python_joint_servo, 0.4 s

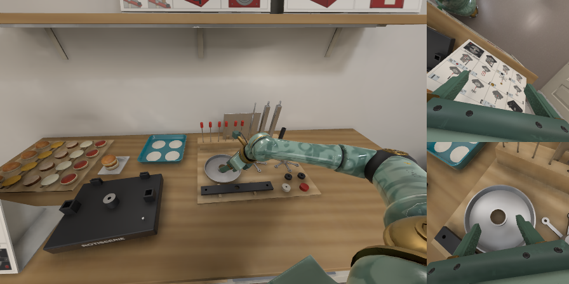R joints 53 64 -65 117 69 -63 -134, 495 -254 967, 53 26 -81, 45 -89 1, 70. L joints 124 63 -95 50 149 -151 48, 449 601 1246, 0 0 -100, -1 100 0, 110. Torso joints 381. Base. Head -23 39. Camera 130 -33 1429, 72 -30 -63, -38 -92 0
right.servo_j([0.929, 1.116, -1.126, 2.047, 1.203, -1.103, -2.341])
right.gripper.move(0.070)
left.servo_j([2.159, 1.098, -1.665, 0.871, 2.594, -2.627, 0.843])
left.gripper.move(0.110)
torso.move(0.381)
base.move(0.000, 0.000, 0.000)
head.move(-0.394, 0.677)

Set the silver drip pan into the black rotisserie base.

right.servo_j([0.923, 1.114, -1.128, 2.044, 1.196, -1.097, -2.341])
left.servo_j([2.158, 1.098, -1.664, 0.870, 2.593, -2.627, 0.842])
